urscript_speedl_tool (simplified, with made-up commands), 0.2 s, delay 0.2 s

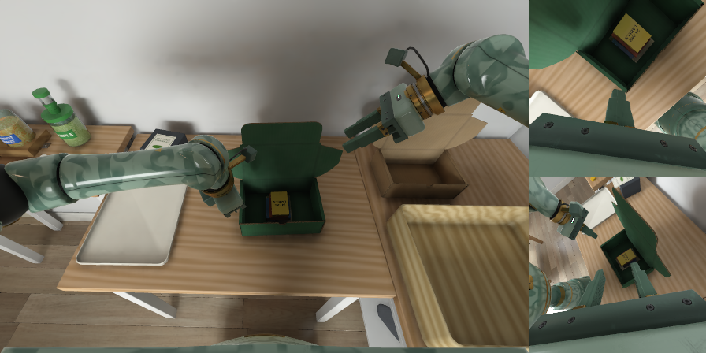R 175 329 358, -66 74 9, 30 15 94, 45. L -73 498 311, 16 96 22, 47 12 -87, 0. Base. Head 0 52. Camera 653, 0 78 62, 100 0 0

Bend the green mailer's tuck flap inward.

right: speedl(in_tool([0.062, 0.133, 0.071, 0.17, 0.13, -0.60]), a=5)
right: rq_move(151)
left: speedl(in_tool([-0.004, 0.003, 0.094, -0.01, 0.19, 0.80]), a=5)
left: rq_move(255)
set_base([0.000, 0.000, 0.00])
set_head([0.00, 0.00])
